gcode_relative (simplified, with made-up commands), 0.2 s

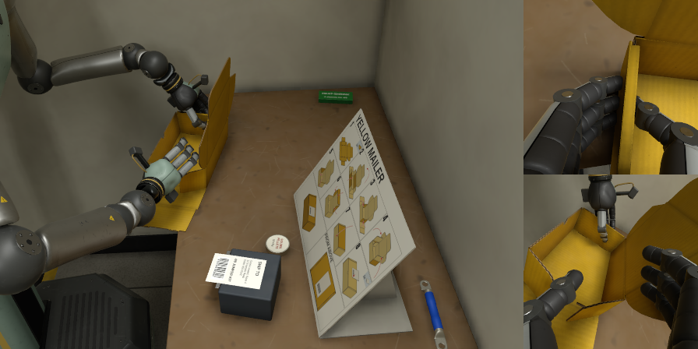R 452 -35 131, 38 90 -20, 76 -18 63, 63, tips 0 -40 145, 23 42 147, 0 41 147, -23 41 147. L 562 222 43, 58 -18 -79, -33 -94 -3, 3, tips 0 25 143, 23 5 144, 0 4 144, -23 3 143. Base. Camera 486 -1057 942, 13 74 -66, 98 -19 -2

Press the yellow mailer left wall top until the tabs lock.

T1 G91 G1 X-13.0 Y-23.6 Z-16.9 A3.7 B10.6 C-0.2 S71.9
T2 G91 G1 X0.0 Y0.0 Z0.0 A0.0 B0.0 C0.0 S0.0
